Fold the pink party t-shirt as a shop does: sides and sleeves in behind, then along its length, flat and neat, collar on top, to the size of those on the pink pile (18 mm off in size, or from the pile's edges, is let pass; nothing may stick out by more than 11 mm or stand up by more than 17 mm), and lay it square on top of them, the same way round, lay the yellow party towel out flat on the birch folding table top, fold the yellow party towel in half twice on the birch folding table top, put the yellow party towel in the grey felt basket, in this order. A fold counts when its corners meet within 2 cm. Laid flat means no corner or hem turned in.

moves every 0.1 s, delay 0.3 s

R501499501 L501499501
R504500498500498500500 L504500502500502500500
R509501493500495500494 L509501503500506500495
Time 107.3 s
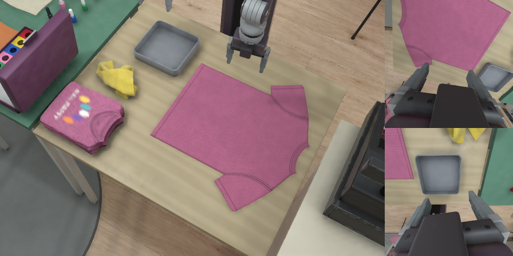C561 R466773521500600500406500533094e478648540 L540762450500600500406500534094e564658495

R513503489500492500500 L514502504500510500500
R516503487500491500500 L516503504500511500500
R517504487500491500500 L517505504500512500500
R517505487499490500493 L517506505500513500494
R517506486499489500500 L517506506500513500500
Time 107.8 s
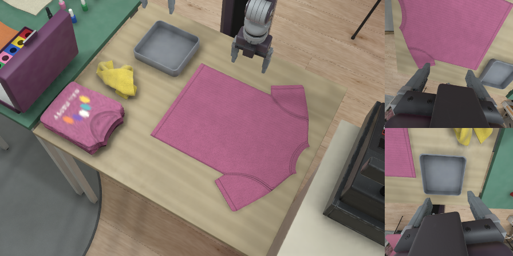C561 R469774518500600500403500525088e480649538 L544763451500600500410500544089e565657495

R518507486500488500495 L519507507500514500500
R518508485500488500500 L519509506500515500500
R518509485499488499496 L520511506500515500492
R518510485499487499500 L521512507500516500500
R518510486500487500495 L521513508500517500496
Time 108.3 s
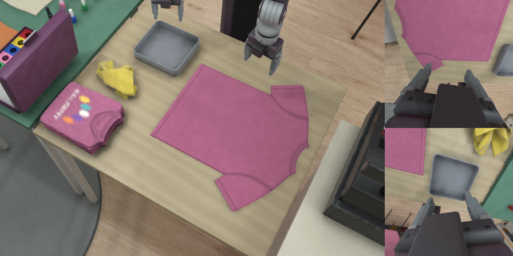C561 R478777510499600501400499506076e486652532 L553767453500600500423500564083e570656495

R518511486500486500500 L521514507500517499500
R518512487499486499495 L521516508500517499495
R517513488499486499500 L521517508499517500500
R516514488499486500495 L521517508499518500496
R516514490500485500500 L521518508500518500500
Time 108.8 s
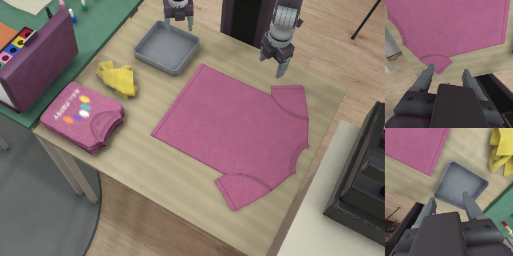C561 R488783502499600501402500482062e492658524 L564775456500600500446500584066e574658492

R515515491500485500495 L520519508500518500496
R514515492500486499500 L520520509500518500500
R513515493499486499496 L520520509500518499500
R512515495499486500500 L519520509499518499500
R511516497499486500500 L518520508499517500492
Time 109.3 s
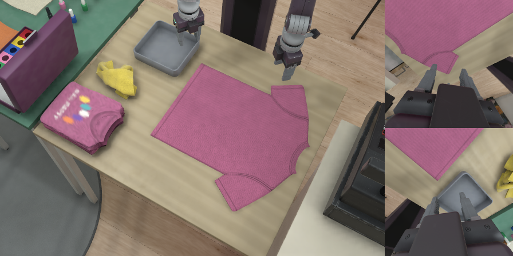C561 R496791496499600501410500457052e498665517 L575785460499600500476500597058e580663488

R510516497500486500500 L518520508500516500500
R509516497500487500493 L517520508500516500496
R509517497499488499500 L516520508500516500500
R508518498499488499500 L516520508499516499495
R506518499500488500500 L514520508499514499500
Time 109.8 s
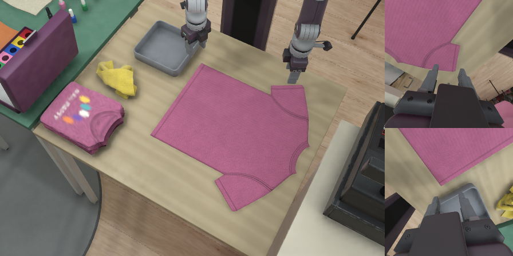C561 R502800493499600501424500435041e502673512 L585796464500600500507500600046e586671483

R505517498500489500500 L512520508500513500500
R505516499499490500500 L512521507500513500500
R504516499499491500493 L511521506499513500493
R503515500499491500500 L510520505499511500500
R503514500500492500500 L509518506500510500500
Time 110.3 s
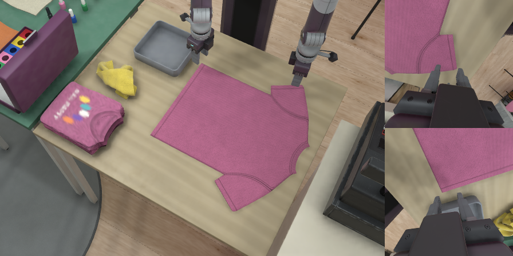C561 R506810492500600501439501421041e505682509 L592807467500600501534499594041e592680478

R502509500500494500500 L506512504500507500500
R500504501 L503504502
L500500501
hold
hold
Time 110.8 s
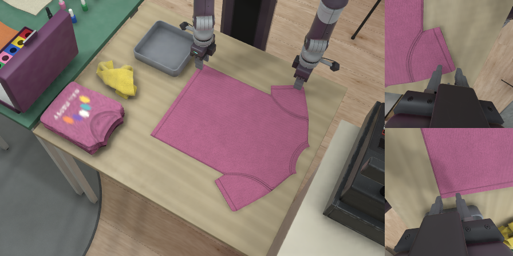C561 R508817491500600501450500413034e507690506 L597817470500600501550500587034e597690477

hold
hold
R500498502 L499498502
hold
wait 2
R499504501 L500503499
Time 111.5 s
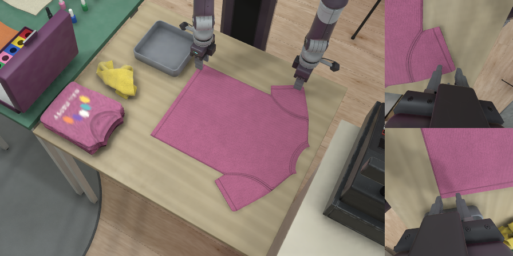C561 R507817491500600500450500413034e507690506 L597817470500600500549500587034e597690477

R499508501 L500507498
R498511501 L500510497
R498512501499500499500 L500511496499501499500
R499512501 L500511496
R499510502 L500509497
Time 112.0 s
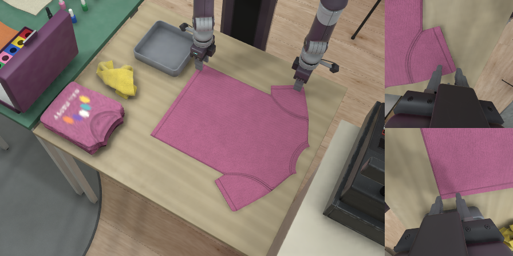C561 R507819492500600500450500413034e507691506 L597819469500600501549500587034e597692477

R499505501 L500504499
hold
hold
R500499501 L500499501
R500499501500499500500
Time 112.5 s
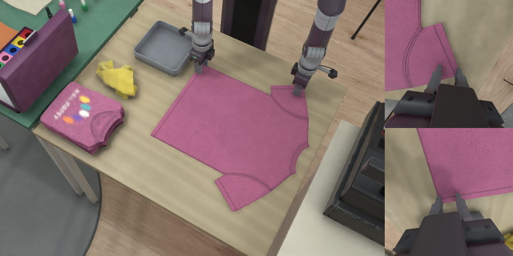C561 R507824492500600500450500413034e506697505 L597824467500600500550500587034e596697478

hold
R499499501500500500500
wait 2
R500500501
R500501501 L499500501
R500501501 L499501501
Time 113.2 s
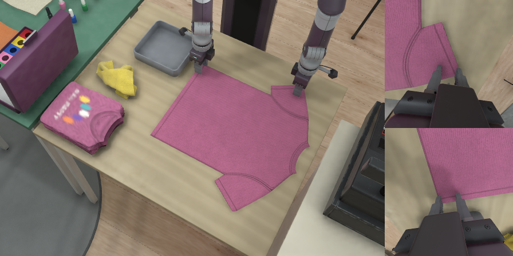C561 R507824492500600500451500413034e506697505 L597824467501600500550500587034e597697478

R500501501
R500502501 L500501501
R499502501 L500501501
R499502501 L500501501
L499501501
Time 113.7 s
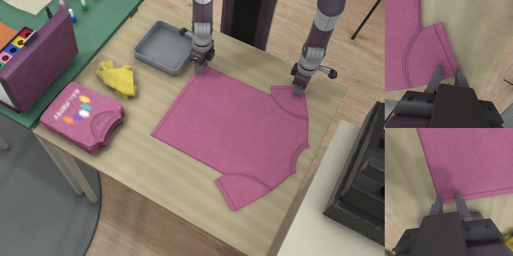C561 R507825492500600500451500413034e506697505 L597824467501600500550500587034e596698478

R500502501
R500502501 L500501501
R500502500
hold
hold
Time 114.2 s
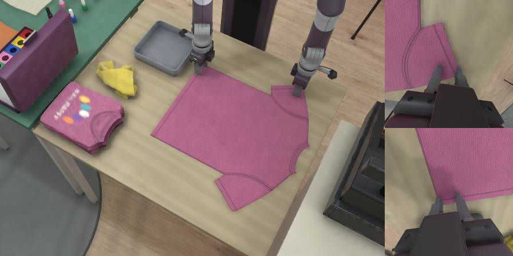C561 R507826492500600500451500413034e506699505 L597825467501600500550500587034e596698478

R499501501500500500495 L500501501500500500495
R499501500 L499501500
R499501499500500500495 L498501499500500500490
R498501498 L498501498
R498501498500500500495 L498501498500500500496
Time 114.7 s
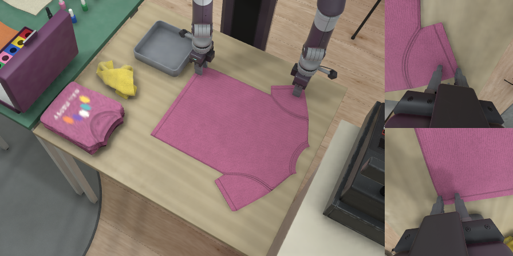C561 R507826492500600500451500413029e506699505 L597825467500600500550500587029e596699478

R498502498 L498501498
R498501498500500500495 L498501498500500500495
R498501498 L498501497
R498502498500500500495 L498501497499500500495
R497502498 L498501497
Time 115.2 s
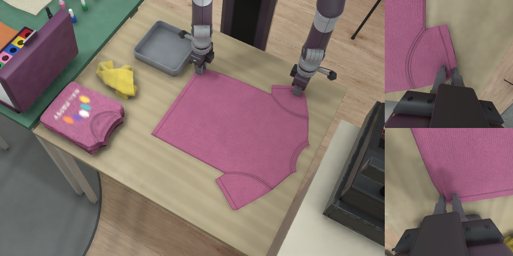C561 R506826490500600500451500413014e506699505 L596825466500600500550500587014e596699477

R497501499500500500495 L498501498500500500495
R498501499 L498501498
R498502499 L498501498
hold
hold
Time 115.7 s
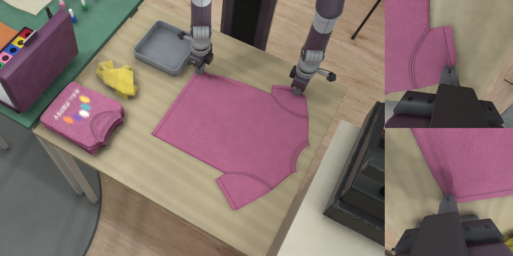C561 R505826489500600500451500413003e505700504 L596825464501600500550500586004e595699476

R499501501500500500490 L499501500499500500490
hold
hold
R499499500501500499500e500502501 L499493498501499499500e498494496
R499496499503500497500 L497484496502499499500
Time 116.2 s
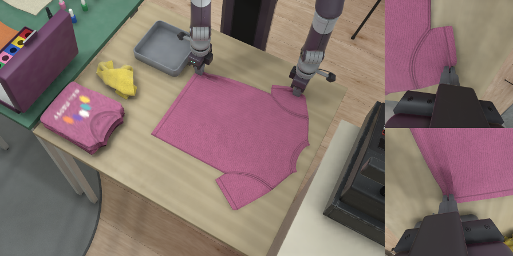C561 R505826489500600500451500413003e505700504 L595825464500600500550500586003e595699476

R498493499505501496500 L496478494503500498500
R498491499505501496500 L494476493504500498500
R498490498506500496500 L493474490504499498500
R498490496507500496500 L492474488505499498500
R497491496508500495500 L491476485506500497500
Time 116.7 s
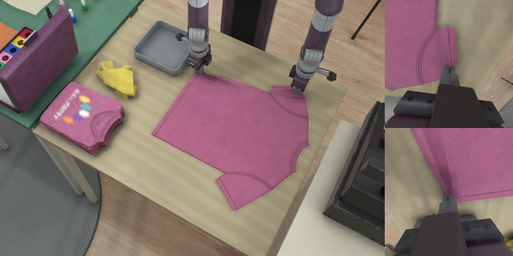C561 R505824488503600505450506413003e503699505 L594818462502600503550496587003e593694475

R496491495509500494500 L489477482507500496500
R496492495510500494500 L487478479508500495500
R496493495510500494500 L486480477508500495500
R495494494509500494500 L485483476507500496500
R495494494508500495500 L485485476506500497500
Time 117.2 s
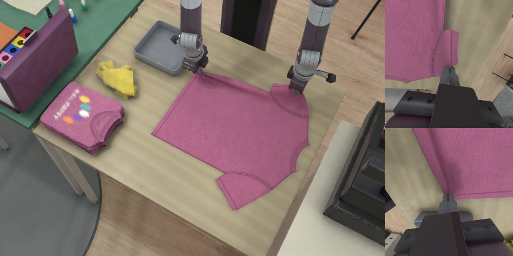C561 R503820485512597519452522415003e499699504 L590806454508599513548485586003e588686476

R496496494508500496500 L486488477506500497500
R497497495507500496500 L488490480505500497500
R498498498 L493494488
hold
R500499501
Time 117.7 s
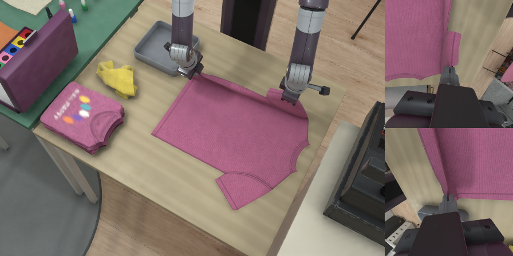C561 R501818482520592535454540420003e495706502 L582798441514596525547471583003e581690473

hold
hold
hold
hold
hold
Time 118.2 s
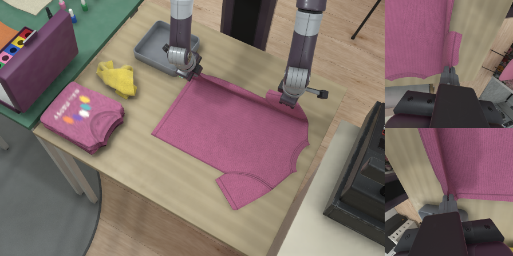C561 R501817481521591536455542421003e494709502 L581797439515595526547470583003e580693472

hold
R500499502 L500499502
R500499503 L500499503 B501501500
R499499503 L500499504 B502501499
R499499504 L500499505 B503502498
R500499505 L500499505 B504503498
R500499506 L500499506 B504503498
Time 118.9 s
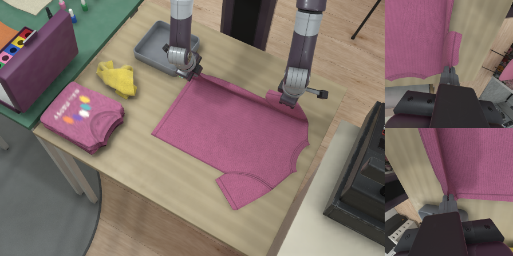C561 R501817481521591536455542421003e494708502 L581797439515595526547470583003e580693472

R500499506500499500500 L501499508501499500500 B505503498
R499499507 L500499509 B506504498
R499499508 L500498510 B506505497
R500500508 L500499510 B507505497
R500499510501499500500 L501499511500499500500 B508505497
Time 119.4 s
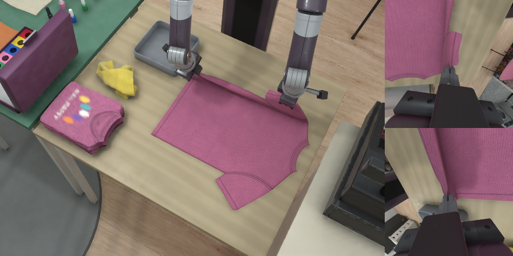C561 R501817481521591536455542421003e494707500 L581797439515595527547469583003e580691470

R500499511 L501499512 B508506497
R499499510500499500500 L501499513 B509506496
R500499511 L501498513500499500500 B510507495
R500499512500499500500 L501498514 B510507495
R499500512 L501499515 B511508495
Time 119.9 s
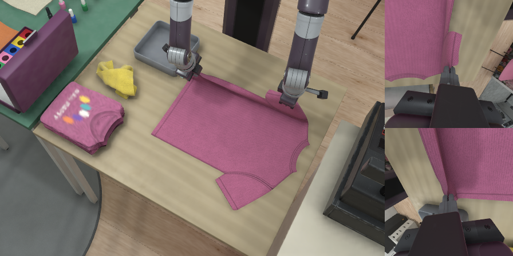C561 R501817481521591536455542421003e494705497 L581797439515595527547469583003e580688467

R499499513500499500500 L501499516500499500500 B511508495
R500499513500499500500 L501499516 B512508495
R500499514 L501499517500499500500 B512508495
R499500514500499500500 L501499518 B513509495
R499500515501498500500 L501499518501498499500 B513509494
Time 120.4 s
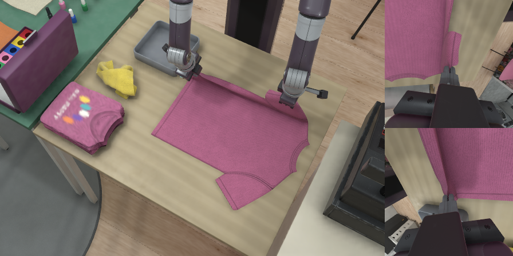C561 R501817481521591536455542421003e494702492 L581797439515595526547470583003e580684461

R500499515 L501499518 B514509494
R500499515500499500500 L501499518500499500500 B514510494
R499499515500499500500 L501498518500499500500 B514510494
R500499516500499500500 L502499520 B514510493
R500499516500499500500 L502499520500498500500 B514510494
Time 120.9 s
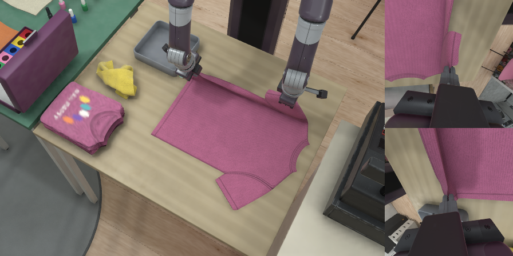C561 R501817482521591536455542421003e494700486 L581797439516595527547469583003e579681455

R499500517500498500500 L501499520 B515510494
R499499516 L501499520 B515510493
R499500517 L501499520501499500500 B515510493
R499499516500499500500 L502499520501498500500 B515511493
R500499516500498500500 L502498520 B515511494
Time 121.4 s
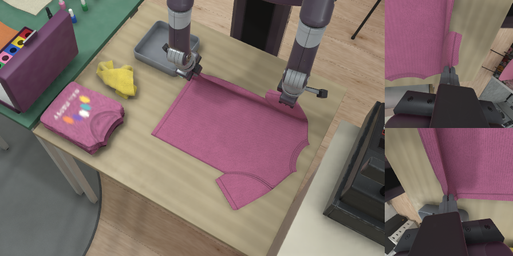C561 R501817482521591536455542421003e493697480 L581797439515595526547470583003e579677448

R500499516 L502499520500499500500 B515510494
R500499516501499500500 L502499519500499500500 B515510494
R499500517501499500500 L501499520 B515510493
R499500516500498500500 L501499519500499500500 B514510493
R500500516 L502499520500498500500 B514510494
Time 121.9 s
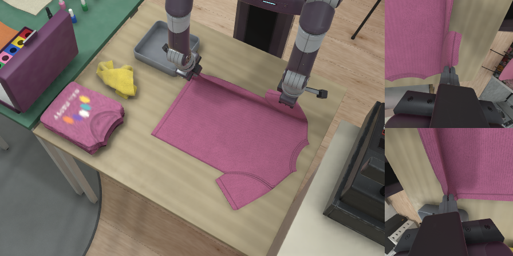C561 R501817482521591536455542421003e492695474 L581797439515595526547470583003e578675441

R500499515500499500500 L502499519 B514510494
R500499515 L502499519500499500500 B514510494
R500499515500499500500 L501499518501499500500 B513509494
R500499515 L501499517501498500500 B513509494
R499499514500499500500 L502499518 B513509494
